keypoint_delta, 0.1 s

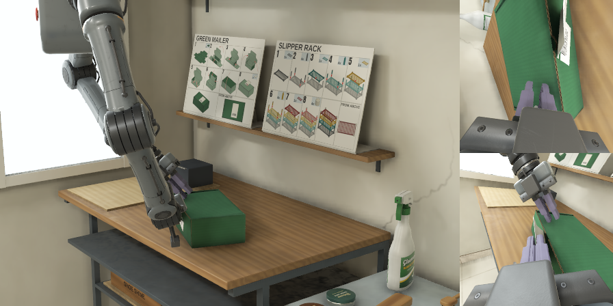R -174 588 1889, -4 19 98, 91 -40 12, 4. L -136 592 2027, 69 71 -15, -69 71 15, 14. Base. Camera 695, 0 23 97, 100 0 0

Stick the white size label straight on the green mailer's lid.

R491502497511495503502498501 L500503500497502502504496500 B500500500
